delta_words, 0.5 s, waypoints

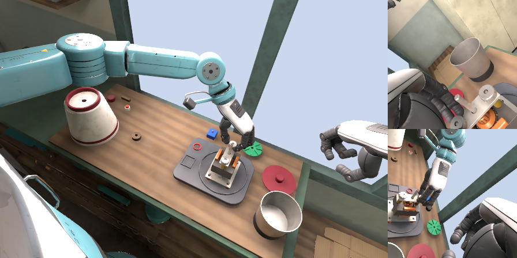R 292 360 228, 0 100 0, -31 0 95, 5, tips 18 33 106, 18 61 108, 6 43 74. L 142 506 380, 2 100 -2, -84 3 55, 19, tips 15 -29 124, 24 -62 125, 6 -65 126. Base. Camera 657, 5 76 64, 100 -7 0

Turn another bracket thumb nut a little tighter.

R right 1 down 1 open 1t500500500i500499499m500500500 L right 2 away 1 ccw 28 tipright 1 open 6t501502500i500495500m500498500
